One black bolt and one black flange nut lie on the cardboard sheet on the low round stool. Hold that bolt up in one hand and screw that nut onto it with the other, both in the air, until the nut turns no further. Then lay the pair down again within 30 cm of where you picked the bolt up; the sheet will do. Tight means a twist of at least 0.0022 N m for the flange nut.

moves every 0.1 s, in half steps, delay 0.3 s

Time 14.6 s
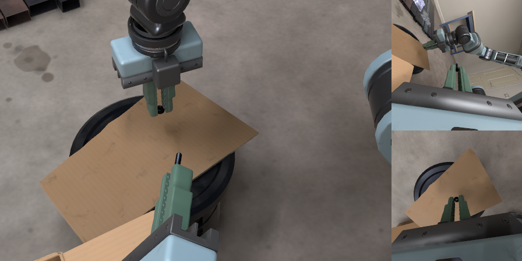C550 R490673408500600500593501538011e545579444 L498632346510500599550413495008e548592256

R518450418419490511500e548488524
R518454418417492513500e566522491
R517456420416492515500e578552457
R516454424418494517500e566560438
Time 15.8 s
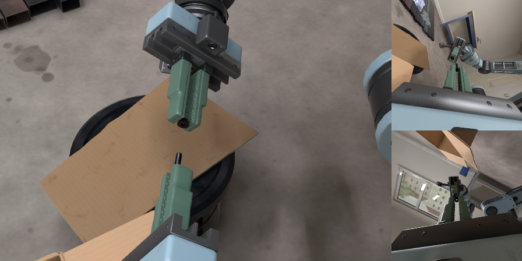C550 R499635365490507401577563496011e569590431 L498632346510500599550413495008e548591256

R498498489
hold
hold
hold
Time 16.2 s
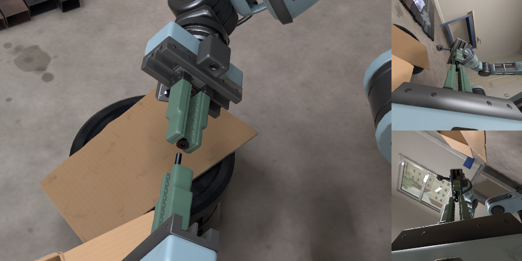C550 R499632357490500401576564492011e569592425 L498632346510500599550413495008e548591256

R499502498
R497502495
R496500491
R497500489
R498500491500500502500
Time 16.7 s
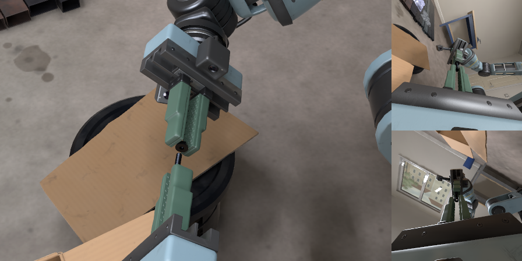C550 R499632356489500401576564492011e568592425 L498632346510500599550413495008e548591256

R499500494
R499500496
R499500496499500496500
R499500496496498472500e494498509
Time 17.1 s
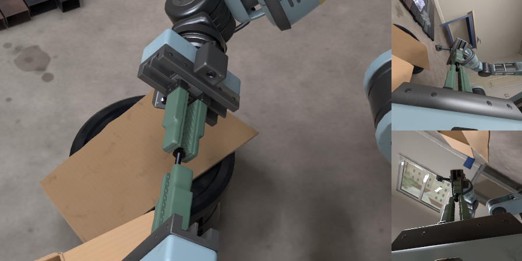C550 R498632354489500401576565492011e568593423 L498632346510500599550413495008e548591256

R501500496495498445500
R500500498494498416500
R500500498491498393500e487490521
R500500498489500382500
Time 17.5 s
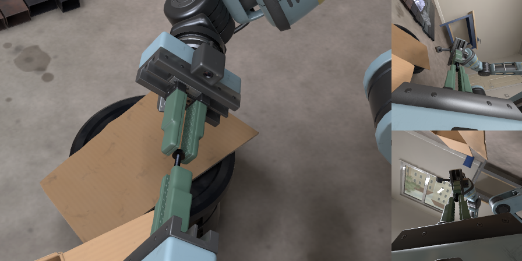C550 R498632354490500401584553491011e567593424 L498632346510500599550413495008e548592256

R500500498489498382500e484488525
R500500498489498382500
R500500498489498384500e480488524
R500498498488498382500
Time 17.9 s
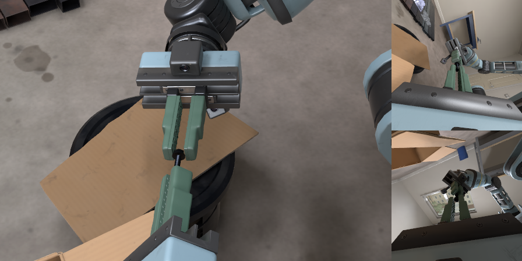C550 R498632353489500401596476489011e565591428 L498632346510500599550413495008e548592256

R499498498488498382500
R500500498489498382500e476486521
R500500498489498384500
R500498498489498382500e472484520
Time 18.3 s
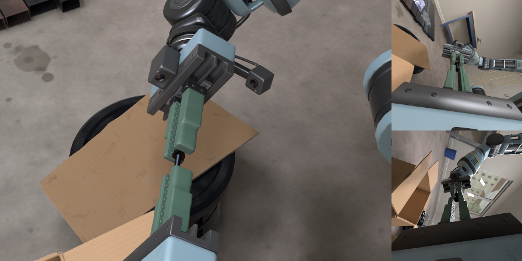C550 R498632354490500401541409496011e561588433 L498632346510500599550413495008e548592256

R499498496489498384500
R499498498489498384500e473486516
R500498498488500382500
R499498498489500382500e471484516
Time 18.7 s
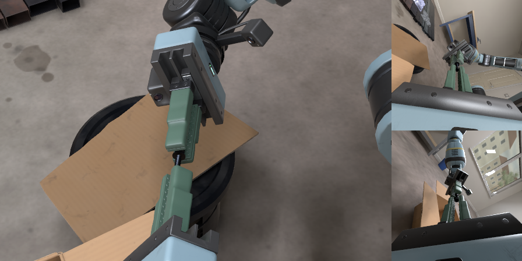C550 R498632353490500401465406503011e556585438 L498632346510500599550413495008e548591256

R499498496489498384500
R499498498489498386500
R500500498488498388500
R499498496488498388500
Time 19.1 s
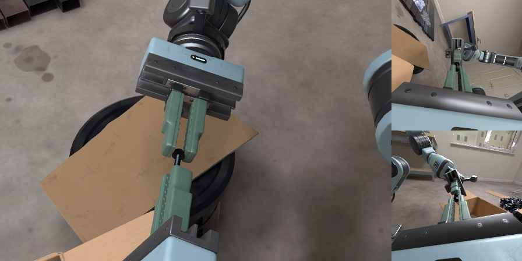C550 R498632353489500401406469510011e551582442 L498632346510500599550413495008e548592256

R499498496490498389500
R500498498490498389500 L501500502
R500498498490498390500
R500500498490498405500e510508494
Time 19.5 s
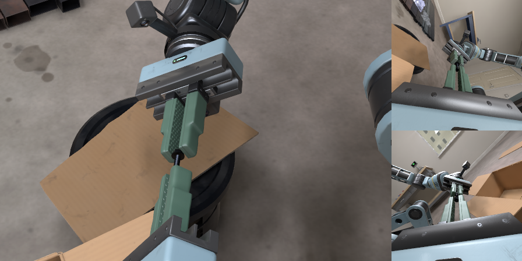C550 R498632353489500401421561509011e546580443 L498632346510500599550413495008e548592256

R499500498492500430500e514510491
R500500498495500460500e514508493
R500498500497500485500
R500500502e511506497
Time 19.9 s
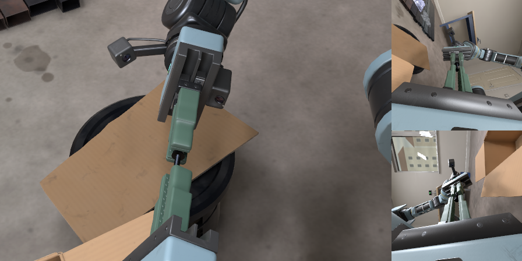C550 R498632353490500401478597503011e547580443 L498632346510500599550413495008e548592256

R499498504e511506497
Re509504498
R500500502
hold
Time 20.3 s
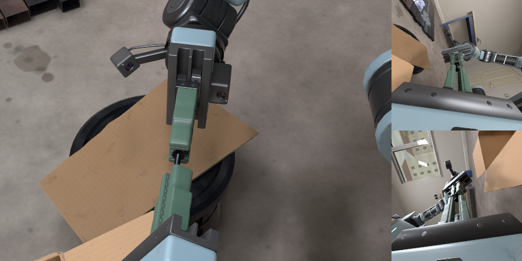C550 R498632354490500401496600500011e549581442 L498632346510500599550413495008e548592256

hold
R500500500505500547510e531518481
R500500500508500595509e558534463
R502502500510502611500
R500502500511502614500
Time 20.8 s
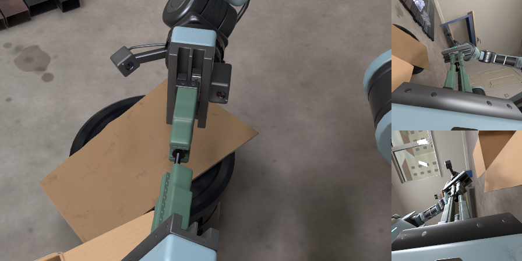C550 R498632354490500401496600500011e550582442 L498632346510500599550413495008e548592256

R500500498511502618500
R501500496511502618500
R499500498511502616500
R500500498511500618500
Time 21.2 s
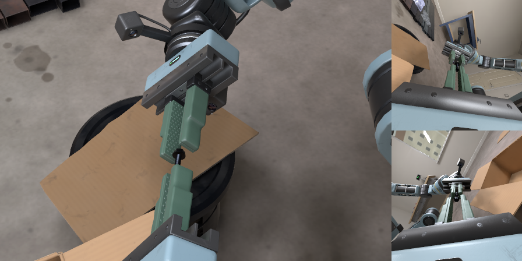C550 R498632354490500401426567508020e560588435 L498632346510500599550413495008e548592256

R500500498511500618500e511508478
R500500498511502618500
R499500498511502618500
R500502498511500618500
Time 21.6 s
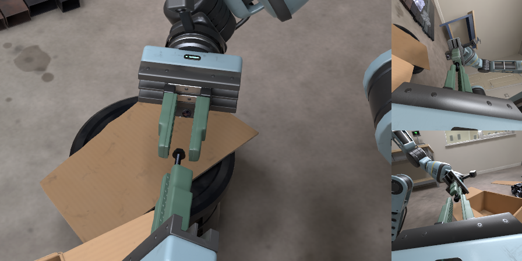C550 R498632354490500401402484510020e565591429 L498632346510500599550413495008e548592256

R500500498511500618500
R500500498511502618500
R500500498511502618500e508506483
R499500498511502616500
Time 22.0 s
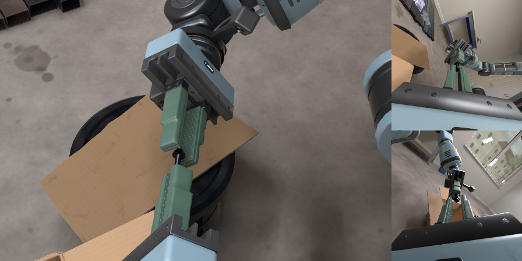C550 R498632353489500401442419506020e567593424 L498632346510500599550413495008e548592256

R499498498512502618500
R500498498512502618500
R500500500511500618500
R500500498511500618500
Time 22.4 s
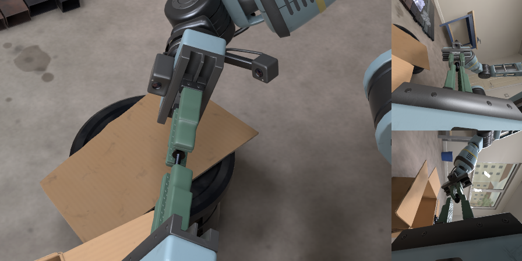C550 R498632353490500401536407497020e569594419 L498632346510500599550413495008e548592256

R499500498511502618500
R500502498511502618500
R500500498511502618500e500502490
R500500498511502608480
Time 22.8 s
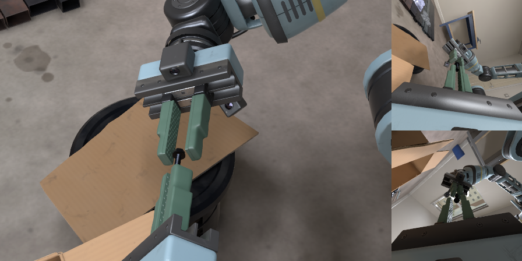C550 R498632353490500401591460491020e571596414 L498632346510500599550413495008e548592256

R500500500504500528500
R498500500495498437500
R500500500490498390500
R500500500489500382500
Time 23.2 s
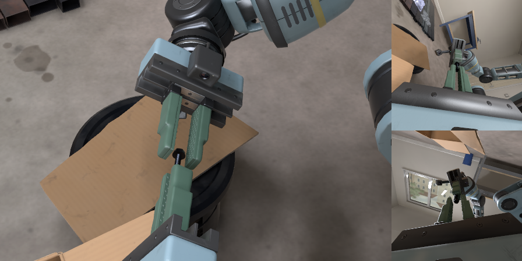C550 R498632352490500401584554491019e571596411 L498632346510500599550413495008e548592256

R500500500489498382500
R500500500489498382500
R500502500489498382500e494494523
R502500500489498382500
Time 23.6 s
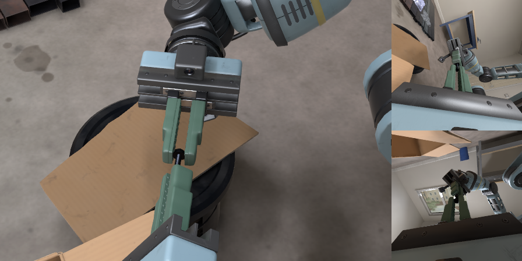C550 R498632352490500401599492490011e571596413 L498632346510500599550413495008e548592256

R500500500489498382500
R500500500489498382500
R500500500489498382500
R500500500489498382500e488492526
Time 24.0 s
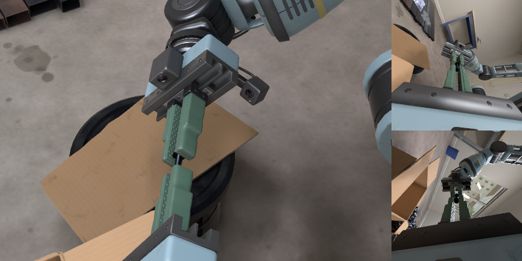C550 R498632352489500401564424493011e570595417 L498632346510500599550413495008e548592256

R500500500489498382500
R500500500489498386500
R502500500492498414500
R500500500495500443500
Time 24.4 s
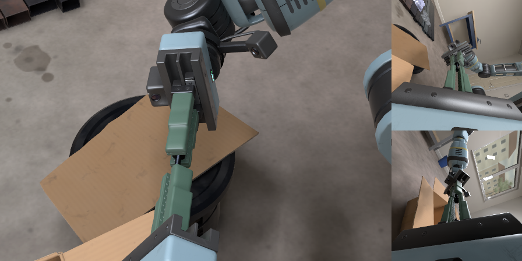C550 R498632352489500401470405503011e568593422 L498632346510500599550413495008e548592256

R500500500496500458500e493494513
R500500500495498460500
R500500500495498460500
R500500500496500458500
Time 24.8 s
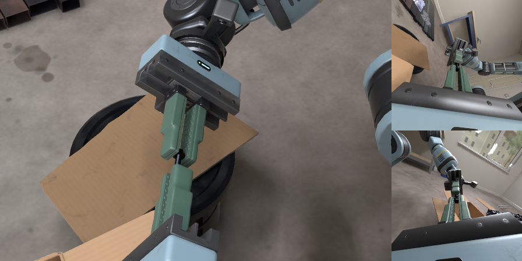C550 R498632352489500401418444509011e566592425 L498632346510500599550413495008e548592256

R500500500494500433500
R500500500491498403500
R500500500490498389500e479488526
R500498500489498384500
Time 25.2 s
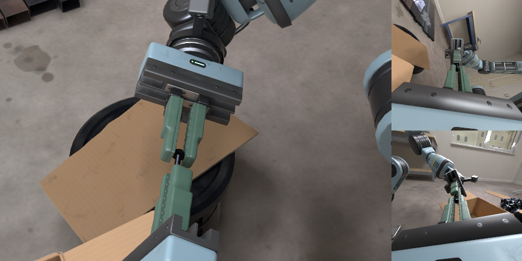C550 R498632352489500401404473510011e565591427 L498632346510500599550413495008e548591256

R500498500488498382500
R500500500488498382500
R500500500489498382500e476486523
R500498500490498389500
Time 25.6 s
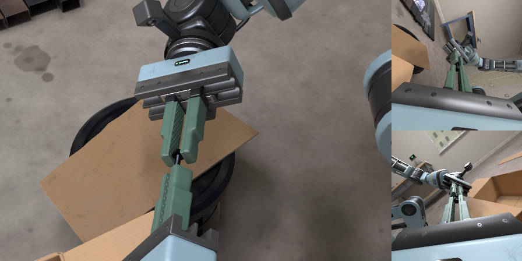C550 R498632352489500401414550509011e561589432 L498632346510500599550413495008e548591256

R500498500493498428500
R500500500498500475500
R500500500499500496500
hold
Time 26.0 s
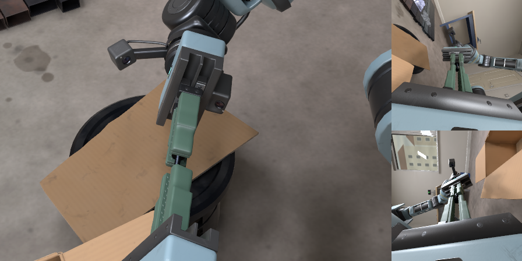C550 R498632352490500401484599502011e557586437 L498632346510500599550413495008e548592256

hold
R500500500504500550510e518512484
R500500500509502599500
R500500500511502616500
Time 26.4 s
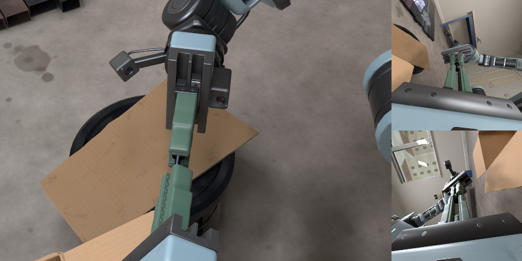C550 R498632352490500401496600500011e556586437 L498632346510500599550413495008e548592256

R500500500511502618500
R500500500511500618500
R500500500511500616500
R500500500511502616500
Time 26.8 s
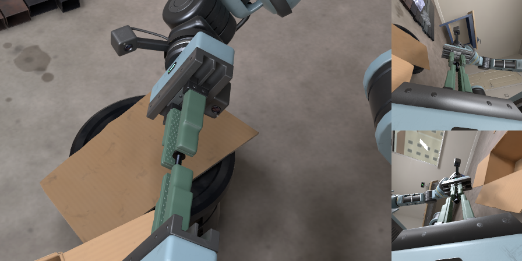C550 R498632352489500401441581506021e561589433 L498632346510500599550413495008e548592256

R502502499511502618500e513508479
R500500498511500618500
R498500500511500616500
R500500500511502618500
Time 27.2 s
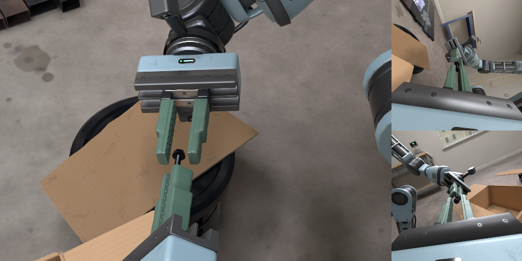C550 R498632352490500401401504510021e565592427 L498632346510500599550413495008e548592256

R502500500511502618500
R500500500511502616500
R500500500511500616500
R500500498511500618500e504504484
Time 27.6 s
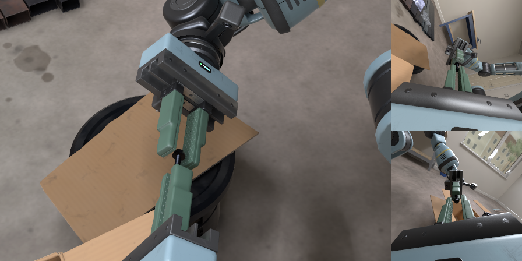C550 R498632352490500401435425507021e568593422 L498632346510500599550413495008e548591256

R500500500511502618500
R500500500511502618500
R500500498513500616500
R500500500512502618500
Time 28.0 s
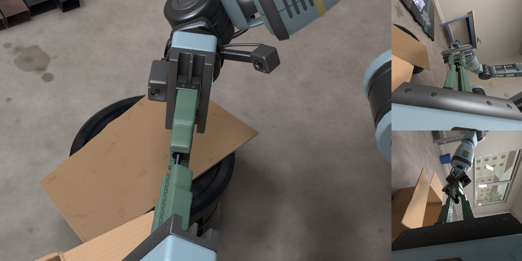C550 R498632352490500401506400500021e569595418 L498632346510500599550413495008e548591256

R500500500511502618500
R500500500511500618500
R500500500511500618500
R500500500511502618500
